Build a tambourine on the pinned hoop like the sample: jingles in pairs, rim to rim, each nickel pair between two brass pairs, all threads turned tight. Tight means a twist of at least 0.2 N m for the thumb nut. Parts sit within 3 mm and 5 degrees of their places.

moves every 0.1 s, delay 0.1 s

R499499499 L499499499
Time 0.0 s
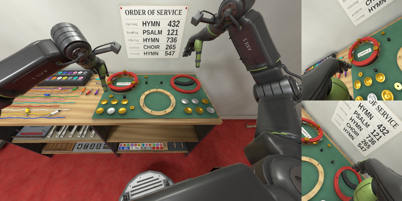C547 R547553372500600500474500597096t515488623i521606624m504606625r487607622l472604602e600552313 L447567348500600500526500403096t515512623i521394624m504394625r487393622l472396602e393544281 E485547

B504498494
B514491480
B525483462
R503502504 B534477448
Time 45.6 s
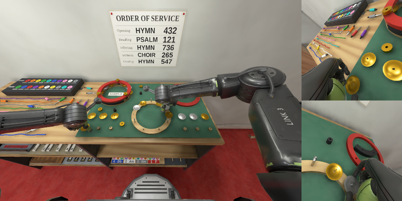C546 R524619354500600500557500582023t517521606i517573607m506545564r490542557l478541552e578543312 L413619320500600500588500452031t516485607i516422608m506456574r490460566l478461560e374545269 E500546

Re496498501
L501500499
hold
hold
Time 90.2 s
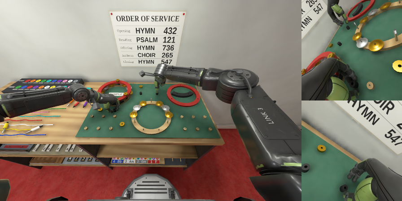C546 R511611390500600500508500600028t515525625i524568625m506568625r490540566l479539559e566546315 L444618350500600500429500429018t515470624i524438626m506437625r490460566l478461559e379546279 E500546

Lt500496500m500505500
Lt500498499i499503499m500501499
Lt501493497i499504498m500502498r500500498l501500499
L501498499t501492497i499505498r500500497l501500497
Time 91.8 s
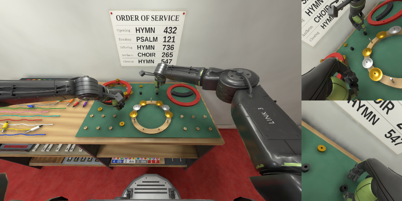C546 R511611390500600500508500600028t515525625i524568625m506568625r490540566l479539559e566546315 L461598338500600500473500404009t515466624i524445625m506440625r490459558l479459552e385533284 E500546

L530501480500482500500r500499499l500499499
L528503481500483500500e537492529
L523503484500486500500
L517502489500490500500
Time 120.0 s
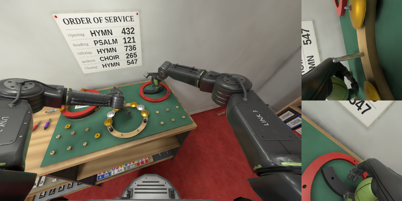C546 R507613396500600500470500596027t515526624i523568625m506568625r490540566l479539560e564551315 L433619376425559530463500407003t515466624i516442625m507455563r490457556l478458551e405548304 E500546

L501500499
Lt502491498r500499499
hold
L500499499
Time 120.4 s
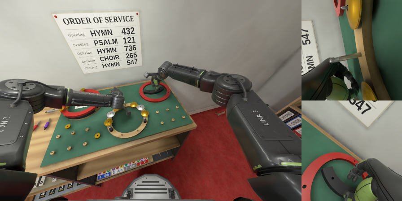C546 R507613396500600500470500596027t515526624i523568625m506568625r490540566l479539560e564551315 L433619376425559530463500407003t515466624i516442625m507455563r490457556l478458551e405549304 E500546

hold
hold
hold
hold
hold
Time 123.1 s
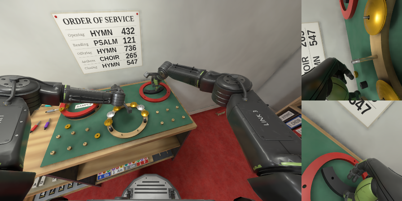C546 R507613396500600500470500596027t515526624i523568625m506568625r490540566l479539560e564551315 L436613375425559530463500407017t516475625i515430626m506457574r490459566l478461559e405546303 E500546

L499487499499500496500
L497484500495499486500e485488489
L494486501491498476500e476490482
L490490501490497472500e473496479
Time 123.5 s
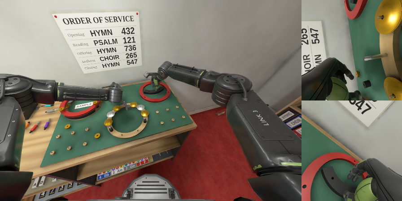C546 R507612396500600500470500596027t515526624i523568625m506568625r490540566l479539560e564551315 L435609375431567528463501407017t516475625i515430626m506457574r490459566l478461559e401542301 E500546

L488494502490497471500e475499479
L489500502490498471500
L491504502490498471500
L492507501490498472500
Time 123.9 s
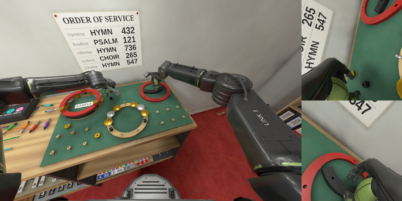C546 R508612396500600500470500596027t515526624i523568625m506568625r490540566l479539560e564551315 L432607376465593513467501406017t516475625i515430626m506457574r490459566l478461559e390541291 E500546

L494506501491498475500
L497503500495498485500
hold
L502499498
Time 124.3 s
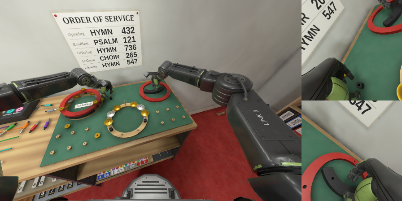C546 R508612396500600500470500596027t515526624i523568625m506568625r490540566l479539560e565551315 L430610376498600501470500405017t516475625i515430626m506457574r490459566l478461559e386546287 E500546

hold
hold
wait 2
L502499498
hold
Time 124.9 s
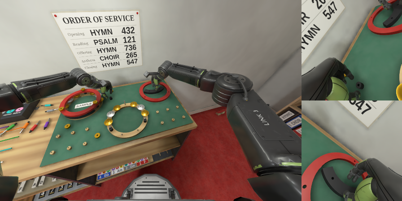C546 R508612396500600500470500596027t515526624i523568625m506568625r490540566l479539560e565551315 L430610376499600501470500405017t516475625i515430626m506457574r490459566l478461559e385546287 E500546

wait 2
Lt499501500i500499500m500500501
Lt499509501i501490501m500499511
Lt499522502i501478502m499489532
Lt500530499i504471499m498461546
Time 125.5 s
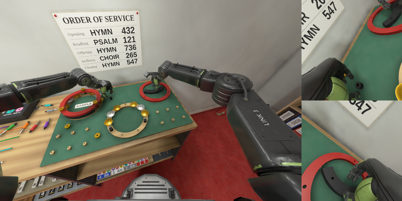C546 R508612396500600500470500596027t515526624i523568625m506568625r490540566l479539560e565551315 L430610376499600501470500405021t515478625i515427626m506457578r490459566l478461559e385546287 E500546

Lt501526497i504478497m499442536
Li507488497m501456516
Lt500507498m502473501
hold
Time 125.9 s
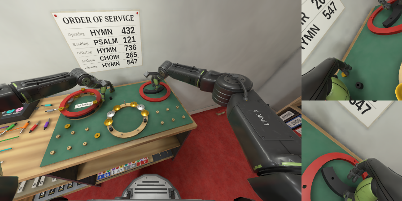C546 R508612396500600500470500596027t515526624i523568625m506568625r490540566l479539560e565551315 L430610376499600501470500405094t515510624i520398625m505404626r490459566l478461559e385546287 E500546

hold
Lm500499500
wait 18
Lt500498501i500501500m500502500
L501499499t500483501i500512500m500512500
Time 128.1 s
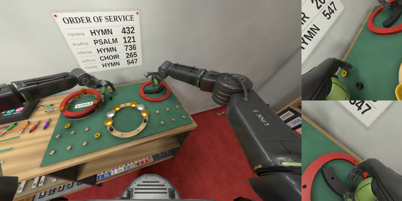C546 R508612396500600500470500596027t515526624i523568625m506568625r490540566l479539560e565551315 L430610376499600501470500405096t515512623i524396625m506394625r490459566l478461559e385546287 E500546

L501500499t500484501m500512500
Lt500488500i500508499m500512500
L501500499t500489500i500510500m500512500
L501500499t500486500i500512500m500512500
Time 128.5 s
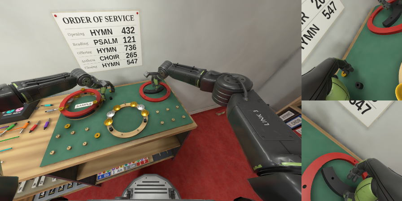C546 R508612396500600500470500596027t515526624i523568625m506568625r490540566l479539560e565551315 L430611376499600501470500405071t515495624i523409625m506408625r490459566l478461559e385546287 E500546

L501500499500500499500t500487500i500511500m500512500
L501500499t500490500i500511500m500512500
L501500499t500491500i500512500m500512500
Lt500500499i500501500m500501500l501500500
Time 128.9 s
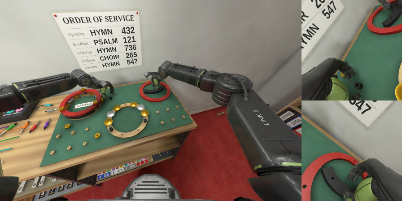C546 R508612396500600500470500596027t515526624i523568625m506568625r490540566l479539560e565551315 L430611376500600500470500405040t515480625i523425626m506425625r490459566l478461559e385547287 E500546

L501500499t501494499i500503499m500503499r500500498l501500499
Lt500501500i500502500m500501500r500501500l500500501
L501500499t500496500i500505500m500504500r500500499l500499500
Lt500494499i500505499m500504499r500500497l500500498
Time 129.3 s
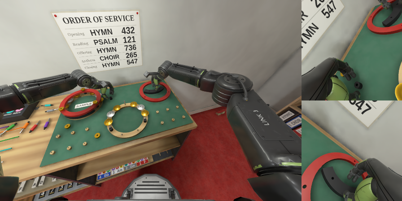C546 R508612396500600500470500596027t515526624i523568625m506568625r490540566l479539560e565551315 L430612376500600500470500405032t515476624i523430625m506429625r490460565l479461559e385547287 E500546

L502500499t500499500i500501500m500501500r500500501l501500500
Lt500497500i500502500m500502500r500500501l501500500
Lt500501500i500499500m500500501r500500502l500500501
L501499499t500496499i500502499m500502499r500500499l500500499
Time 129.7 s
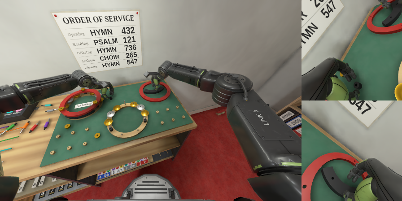C546 R508612396500600500470500596027t515526624i523568625m506568625r490540566l479539560e565551315 L431612376500600500470500405025t515472624i523433625m506432625r490460565l479461559e386547287 E500546

L501500499499500500500t500502500i500499500m500500501r500500501l500500501
Lt500503501
L501500500m500500501
hold
L501500499
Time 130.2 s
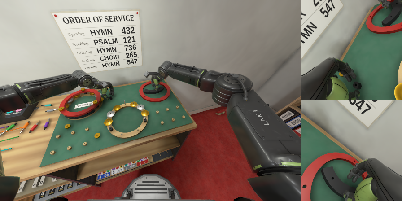C546 R508612396500600500470500596027t515526624i523568625m506568625r490540566l479539560e565551315 L431613376500600499470499405028t515474624i523432625m506432626r490460566l479461560e386547288 E500546

hold
hold
L500505499
L500510499
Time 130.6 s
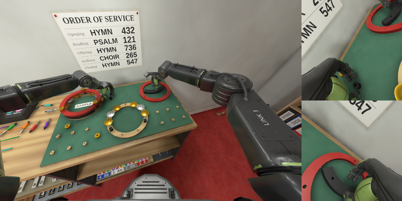C546 R508612396500600500470500596027t515526624i523568625m506568625r490540566l479539560e565551315 L431613376500600499470500405028t515475624i523432625m506432626r490460566l479461560e386548288 E500546

L501509499
L501505499
hold
hold
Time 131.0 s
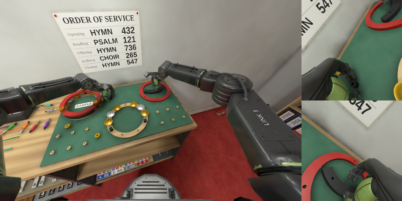C546 R508612396500600500470500596027t515526624i523568625m506568625r490540566l479539560e565550315 L431618376500600499470499405028t515475624i523432625m506432626r490460566l479461560e386549288 E500546

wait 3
L501498499
hold
hold
Lt500495500i500504500m500506499
hold
Lt500495500i500504500m500506500
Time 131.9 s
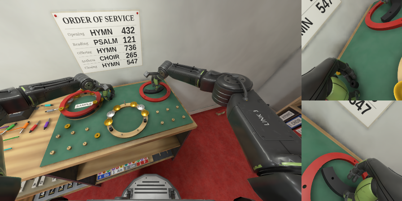C546 R508612396500600500470500596027t515526624i523568625m506568625r490540566l479539560e565551315 L431617376500600499470500405023t515472624i523434625m506435625r490460566l479461560e386549288 E500546

Lt500496500i500504500m500504500
Lt500496500i500504500m500505500
Lt500496500i500504500m500504500
Lt499500500i500504500m501500500
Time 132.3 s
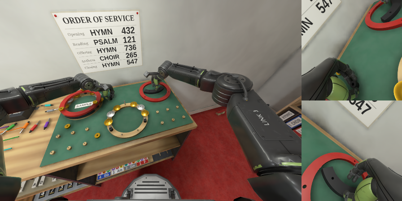C546 R508612396500600500470500596027t515526624i523568625m506568625r490540566l479539560e565551315 L431617376500600499470500405013t515468625i523439625m506441626r490460566l479461560e386549288 E500546

Lt500498499i501500500m500501499
Lt500493498i500501499m500503498r500500498l500500499
Lt501491497i499501499m499505498r500500497l500500497
L501498499t501493498m500504499
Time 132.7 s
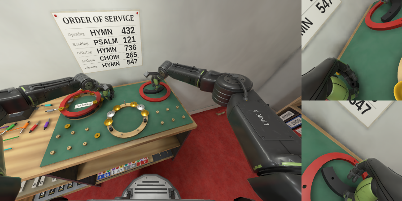C546 R508612396500600500470500596027t515526624i523568625m506568625r490540566l479539560e565551315 L431617376500600499470500405012t515467624i524440625m506441625r490460565l479461559e386549288 E500546

L502494499r500500497l501500497e501494500
L502488499t500495499i500503499r500500497
L505480497501496500500r500500497l500499498
L508474495500492500500r500499497l500499498
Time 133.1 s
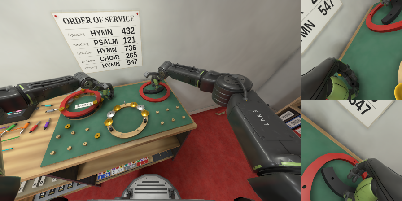C546 R508612396500600500470500596027t515526624i523568625m506568625r490540566l479539560e564551315 L431615376500600500471500404011t516467624i524440625m507442625r491460561l479461555e386548288 E500546

L511468493500488500500t500494498
L516467490500485501500t500493498i499503499l500499498
L522473487500483501500t500492498i499504499r499499498
L528482484500483500500m499504498l500499498
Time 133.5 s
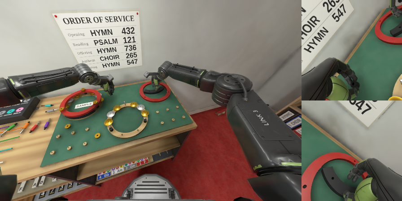C546 R508612396500600500470500596027t515526624i523568625m506568625r490540566l479539560e565551315 L437602373500600500490500400011t516466624i524440625m507442625r491459559l479459553e386542288 E500546

L532492482500484500500r500499498e515489513
L533498481500484501500
L531501481500484501500
L528502483500486500500r499499499
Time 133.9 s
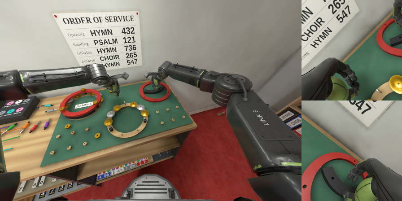C546 R508612396500600500470500596027t515526624i523568625m506568625r490540566l479539560e564551315 L450599365500600500515500401010t516466624i524440625m506442625r490458557l478458551e392537293 E500546

L522503487500489500500
L515502491500493500500
L508501495500496500500
hold
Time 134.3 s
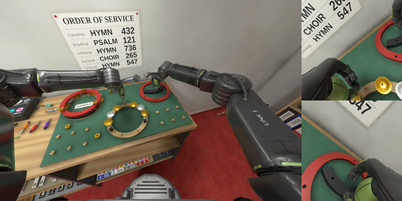C546 R507612396500600500470500596027t515526624i523568625m506568625r490540566l479539560e564551315 L458601360500600500530501404010t516466624i524440625m506442625r490457556l478458551e399537298 E500546

hold
hold
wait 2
R500500497t500490500i500510500m501510500 L501504498502500498500
R500500495 L502508498504500496500
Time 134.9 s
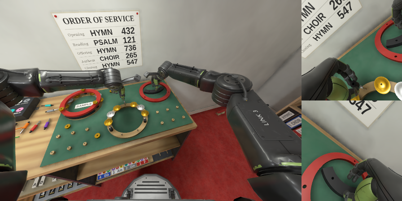C546 R507612396500600500470500596027t515525624i523568625m506568625r490540566l479539560e564551315 L458601360500600500530500405010t516466624i524440625m506442625r490457556l478458551e399537299 E500546

R500501494500501500500 L501509498
R500500495m500502500 L500506499t499493498m500503499
R501500497 L501505499
R501499498 L501504499e501501501
